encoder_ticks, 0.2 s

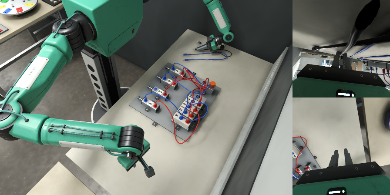R joints 90 69 -93 100 90 -86 38, 566 -440 214, 1 1 -100, -12 -99 -1, 20. L joints 73 65 -117 72 128 -95 28, 380 499 15, -70 -44 -57, 53 -85 0, 11. Torso joints 735. Base. Camera 731 -589 956, -35 45 -82, 80 60 -1
3072,2832,989,3186,3067,1071,2484,20,2881,2783,715,2870,3507,966,2364,11,735,0,0,2048

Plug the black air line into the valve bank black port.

3071,2833,989,3187,3066,1073,2484,20,2905,2793,701,2889,3506,966,2374,0,736,0,0,2048
